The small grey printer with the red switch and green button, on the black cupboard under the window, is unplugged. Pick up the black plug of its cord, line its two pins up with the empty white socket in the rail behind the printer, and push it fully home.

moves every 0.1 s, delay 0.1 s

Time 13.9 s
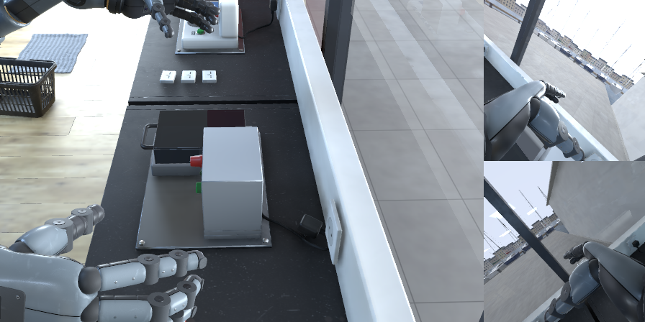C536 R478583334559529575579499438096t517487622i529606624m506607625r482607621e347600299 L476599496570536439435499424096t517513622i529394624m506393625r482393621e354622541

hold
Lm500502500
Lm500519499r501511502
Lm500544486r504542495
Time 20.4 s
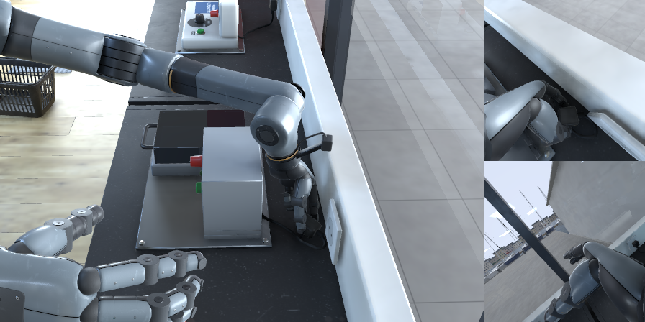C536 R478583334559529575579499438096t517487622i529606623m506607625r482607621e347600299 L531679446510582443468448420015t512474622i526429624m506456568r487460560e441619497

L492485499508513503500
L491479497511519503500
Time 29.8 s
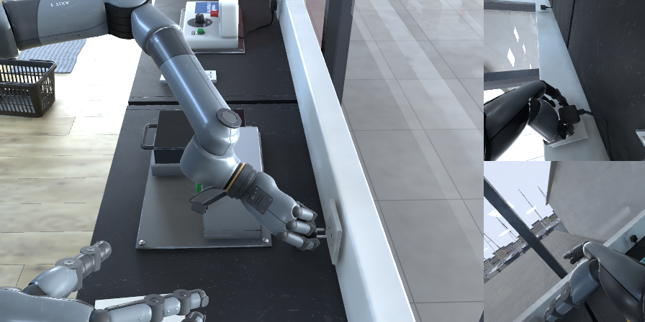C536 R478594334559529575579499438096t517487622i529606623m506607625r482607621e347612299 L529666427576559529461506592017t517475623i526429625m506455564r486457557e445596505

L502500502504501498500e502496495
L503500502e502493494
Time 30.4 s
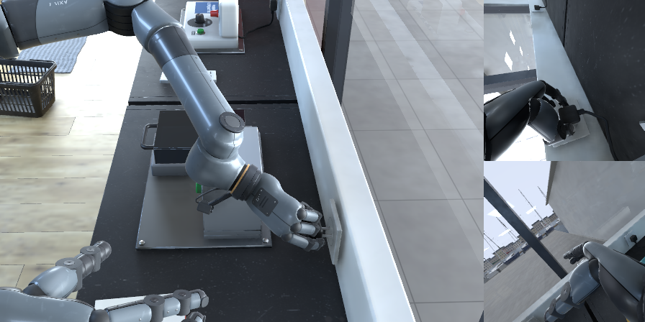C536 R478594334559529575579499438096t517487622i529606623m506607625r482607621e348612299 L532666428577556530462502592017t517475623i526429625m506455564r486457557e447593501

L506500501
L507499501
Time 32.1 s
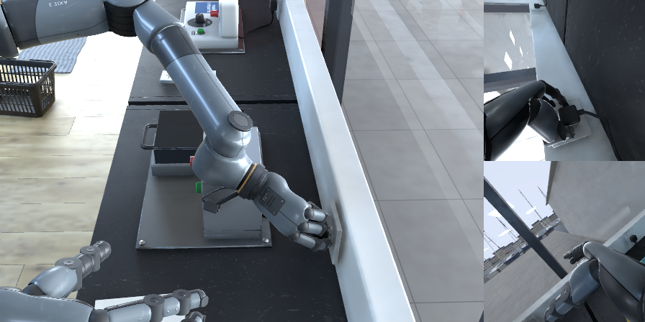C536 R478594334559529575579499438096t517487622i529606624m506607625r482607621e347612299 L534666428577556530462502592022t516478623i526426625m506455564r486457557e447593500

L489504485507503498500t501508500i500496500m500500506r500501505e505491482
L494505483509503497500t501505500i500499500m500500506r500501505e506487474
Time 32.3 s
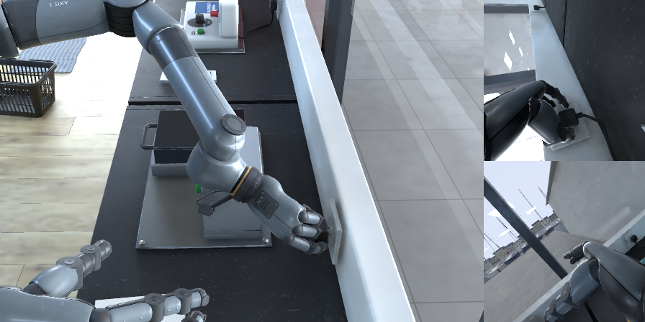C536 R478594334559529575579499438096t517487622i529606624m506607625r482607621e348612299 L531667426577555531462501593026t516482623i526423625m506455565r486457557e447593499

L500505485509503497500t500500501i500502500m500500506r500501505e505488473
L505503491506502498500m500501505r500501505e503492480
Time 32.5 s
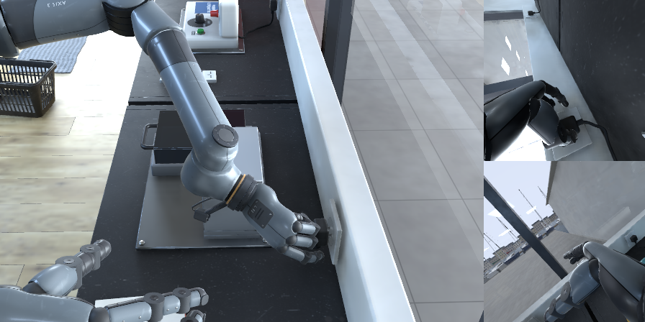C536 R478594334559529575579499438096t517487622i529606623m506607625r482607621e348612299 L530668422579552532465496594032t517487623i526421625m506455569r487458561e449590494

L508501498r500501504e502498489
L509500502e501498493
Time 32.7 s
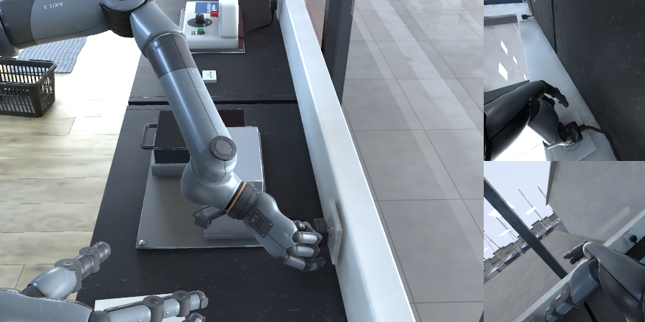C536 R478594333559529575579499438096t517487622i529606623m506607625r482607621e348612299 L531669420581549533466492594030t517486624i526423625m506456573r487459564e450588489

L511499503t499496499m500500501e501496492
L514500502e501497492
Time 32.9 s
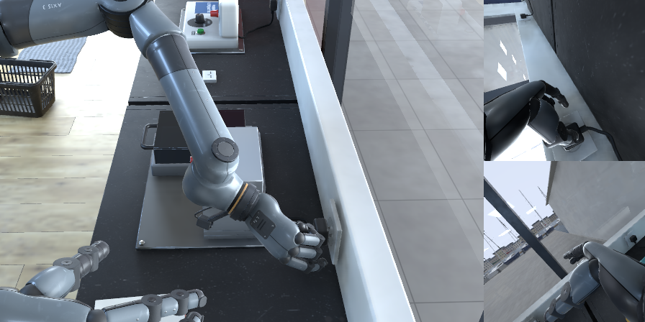C536 R477594334559529575579499438096t517487622i529606624m506607625r482607621e348612299 L531669420581549534466491594032t518488624i526423625m506456574r487460566e450588487

L516501503t497494499e501498493
L517501504t496491499e500498495
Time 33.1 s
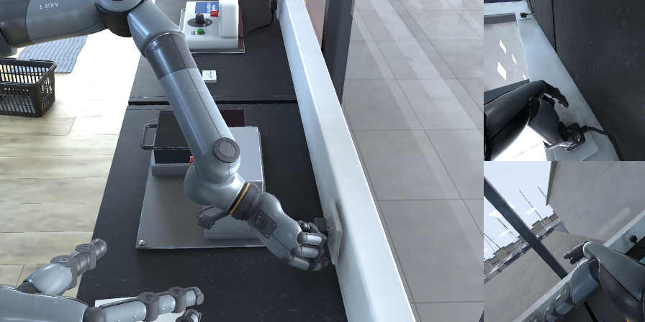C536 R477594334559529575579498438096t517487622i529606623m506607625r482607621e348612299 L532669420580549534466491594035t520491624i526423625m506456575r487460566e450587485

R504502501 L518501505t495488500
L519502506t493485500
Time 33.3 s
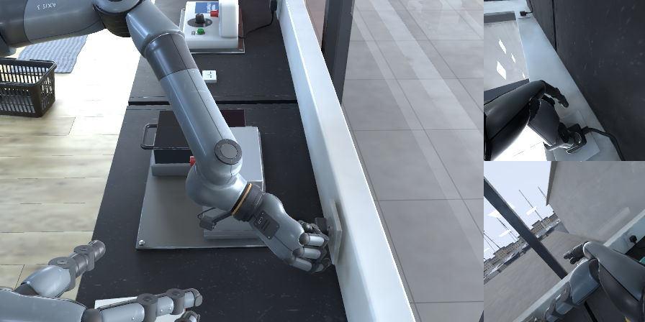C536 R476594334559529575579498438096t517487622i529606623m506607625r482607621e348612299 L533668419580549535465491593037t521494623i526423625m506456575r487460566e450586484

L520502507t492482499
L520502507t491480499
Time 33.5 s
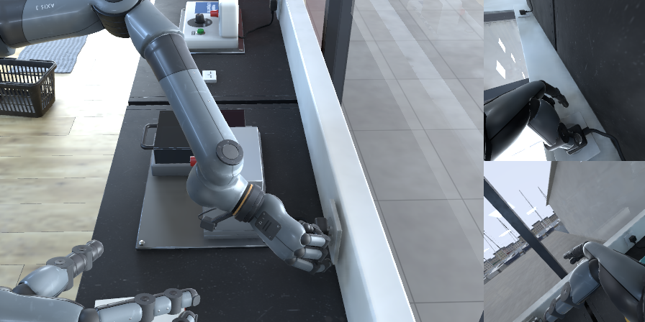C536 R476594334559528575579498438096t517487622i529606623m506607625r482607621e347612299 L533668419580549535464491593039t521495623i526423625m506456575r487460566e450586483

Lt491477499
Lt490475498
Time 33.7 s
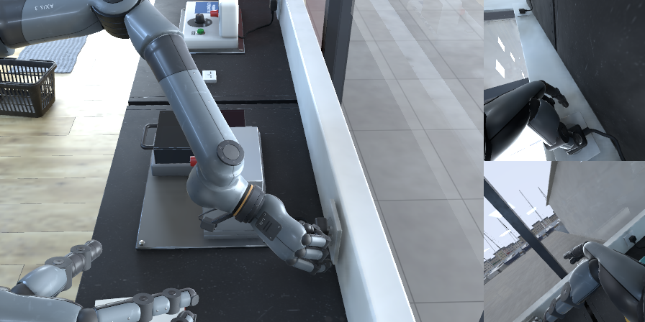C536 R476594334559528575579498438096t517487622i529606624m506607625r482607621e347612299 L533668419579549536463491593039t521495623i526423625m506456575r487460566e450586482

Lt490473498
Lt489472497
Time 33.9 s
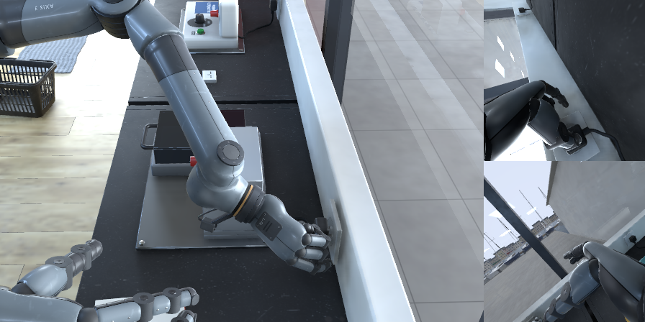C536 R476594334559528575579498438096t517487622i529606624m506607625r482607621e348612299 L533668419579549537463491592038t521494624i526423625m506456575r487460566e450586482

L520502507t489471496
Lt489470495
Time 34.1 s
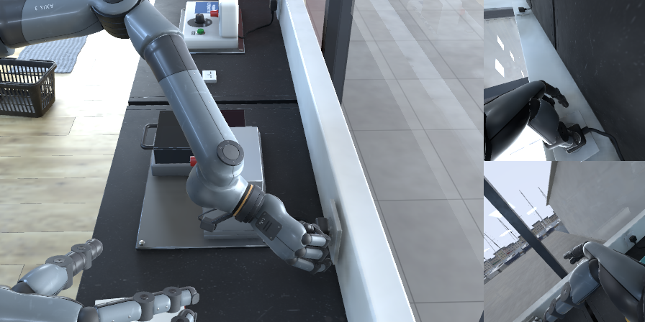C536 R476593334559528575579498439096t517487622i529606623m506607625r482607621e348612299 L533668419579549537463491592036t519492624i526423625m506456575r487460566e450586482

Lt491471495
R507502500 Lt491471495
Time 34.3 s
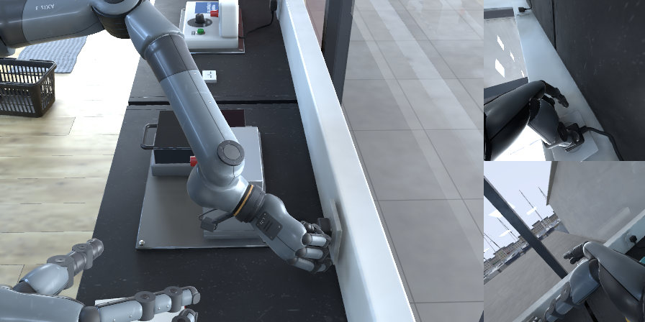C536 R476594334559529575579498439096t517487622i529606624m506607625r482607621e348612299 L533669420579549537463491592033t518489624i526423625m506456575r487460566e450587482

Lt491474495i500497500
L514500504t491475495i500496500
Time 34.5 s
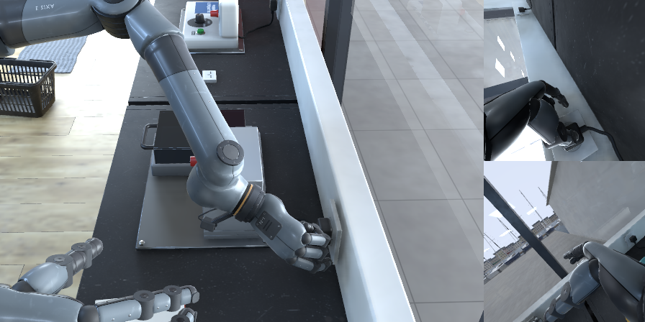C536 R476593334559529575579498438096t517487622i529606624m506607625r482607621e348612299 L533669420579549536463491592032t518488624i526423625m506456575r487460566e450587482

L505500503
L499500501
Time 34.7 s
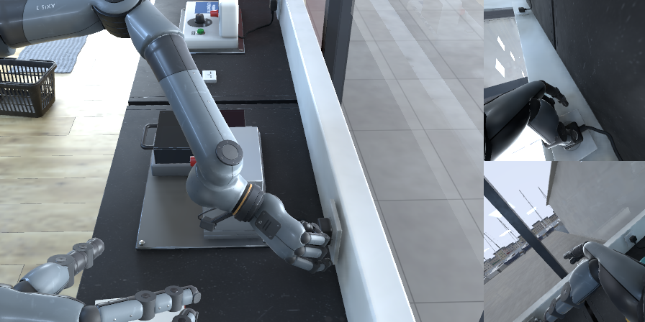C536 R477594334559529575579498438096t517487622i529606623m506607625r482607621e348612299 L533669420579549536463491592031t517486624i527420625m506456575r487460566e450587483

L495498499t493479496
L486492495t496484497
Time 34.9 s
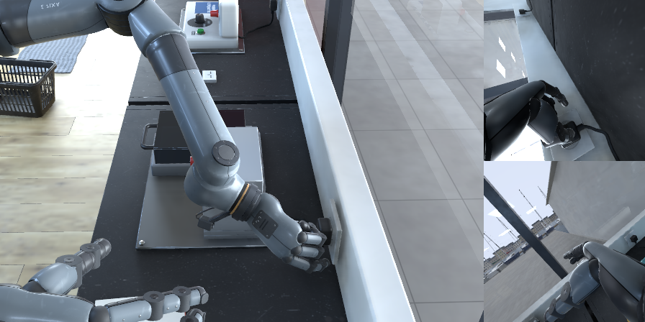C536 R478594334559529575579499438096t517487622i529606623m506607625r482607621e348612299 L531669421580549535464492593025t512479623i527419625m506456575r487460566e450586485

R499501498 L475485491t498492498
R500501500 L464478489t504512502
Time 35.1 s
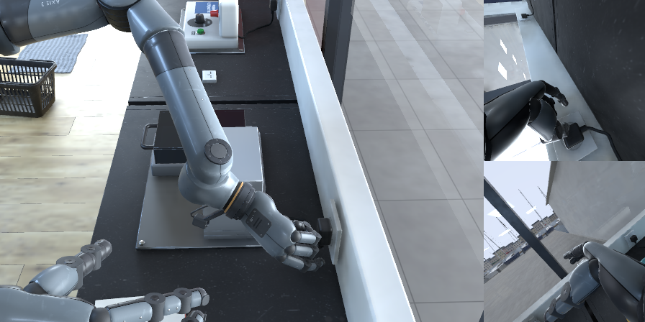C536 R478594334559529575579499438096t517487622i529606623m506607625r482607621e348612299 L528667419581548534466492594013t509467620i527419625m506456575r487460566e449585486

L459472487t507520503
R499499501 L459471485t507519503
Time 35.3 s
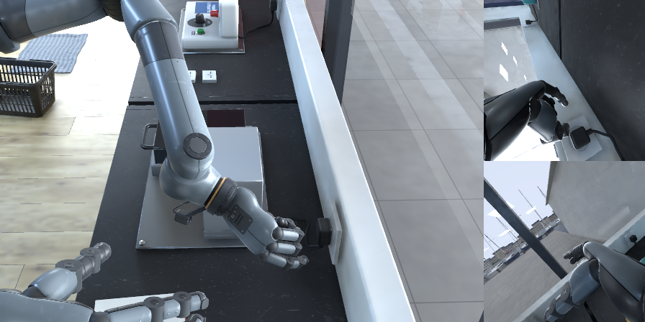C536 R478594334559529575579499438096t517487622i529606623m506607625r482607621e347612299 L520662416581548533467491594018t511473621i527419625m506456575r487460566e448580487

R499499500 L461472485
R500500500 L467476486
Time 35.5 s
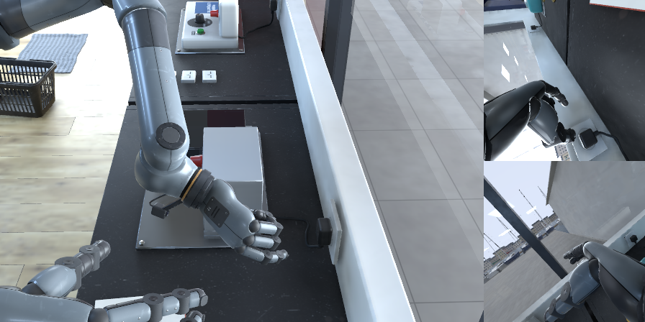C536 R478594334559529575579499439096t517487622i529606623m506607625r482607621e348612299 L511656413581548533467492594031t516485623i527419625m506456575r487460566e447575488

L473480488t500502500
L483487493
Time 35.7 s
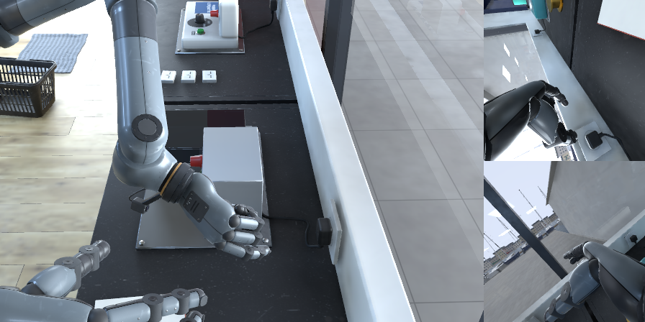C536 R478594334559529575579499438096t517487622i529606623m506607625r482607621e348612299 L504651410581548533467491594033t517487624i527419625m506456575r487460566e445571487

R500500500 L493494497t500501500
hold
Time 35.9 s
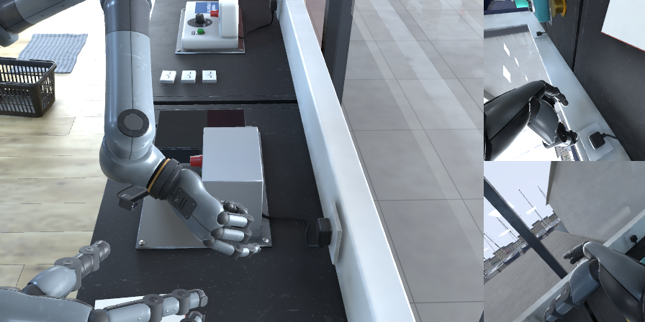C536 R478594334559529575579499439096t517487622i529606624m506607625r482607621e348612299 L501648409581548533467491594034t517488623i527419625m506456575r487460566e444568487

hold
hold
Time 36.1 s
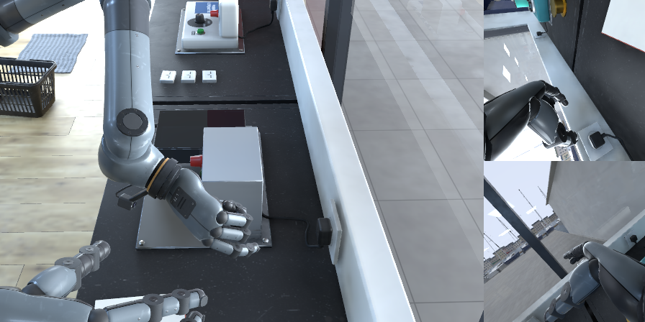C536 R478594334559529575579499438096t517487622i529606624m506607625r482607621e348612299 L501648409581548533466491594034t517488624i527419625m506456575r487460566e444568486

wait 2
L500500499
hold
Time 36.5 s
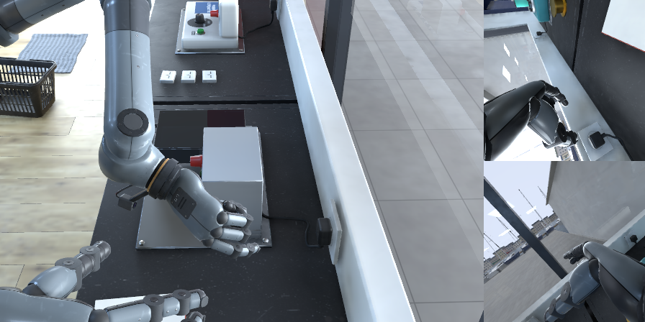C536 R478594334559529575579499438096t517487622i529606624m506607625r482607621e348612299 L501648409581548534466491594034t517488624i527419625m506456575r487460566e444568486

hold
hold
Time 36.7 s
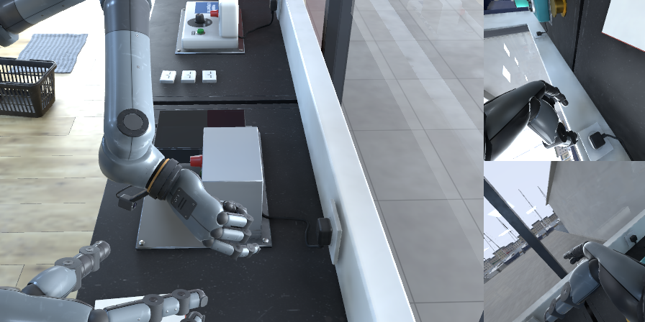C536 R478594334559529575579499438096t517487622i529606623m506607625r482607621e347612299 L501649409581548533466491594034t517488624i527419625m506456575r487460566e444568486

hold
hold
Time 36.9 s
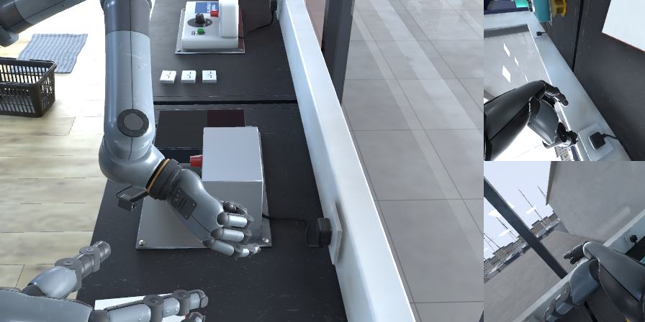C536 R478594334559529575579499438096t517487622i529606623m506607625r482607621e347612299 L501649409581548533466491594034t517488624i527419625m506456575r487460566e444568486

hold
hold
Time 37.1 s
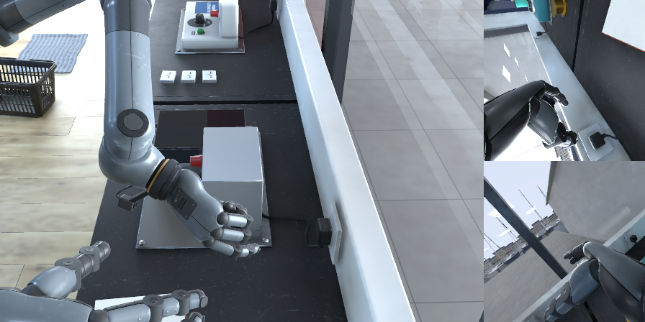C536 R478594334559529575579499438096t517487622i529606623m506607625r482607621e347612299 L501649409581548533466491594034t517488624i527419625m506456575r487460566e444568486

hold
hold
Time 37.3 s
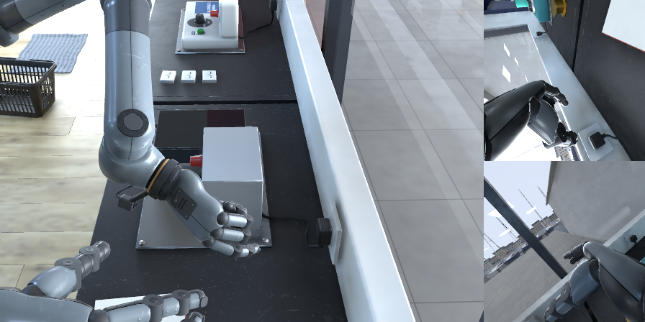C536 R478594334559529575579499438096t517487622i529606624m506607625r482607621e347612299 L501649409581548533466491594034t517488624i527419625m506456575r487460566e444568486

hold
hold
L500500500
done
